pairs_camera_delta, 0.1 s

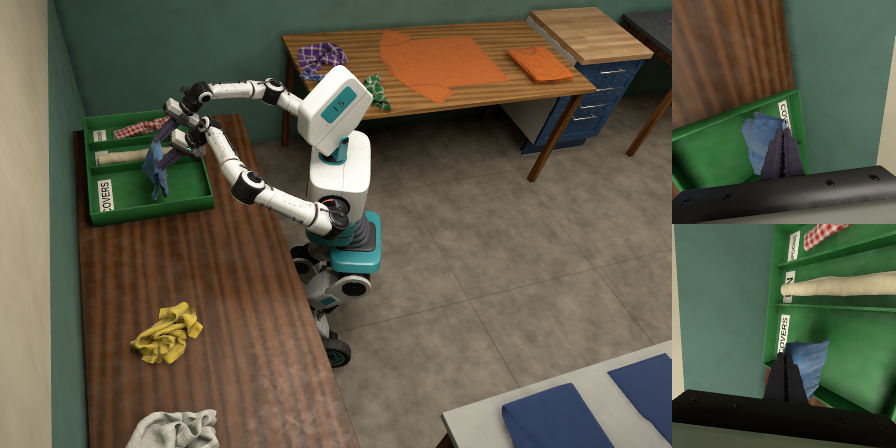R -670 -317 1993, -73 61 32, 61 35 71, 2. L -626 -210 1902, -78 46 44, -61 -35 -72, 3. Base. Camera 1606, 12 -66 -74

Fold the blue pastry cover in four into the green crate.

R: position x=-30 y=-6 z=+4 rotation rx=-0.3 ry=-3.8 rz=+0.9 grip=-2 | L: position x=-24 y=-5 z=+6 rotation rx=-0.2 ry=-4.0 rz=+1.5 grip=+1 | base forward=+0 left=+0 turn_left=+0.0
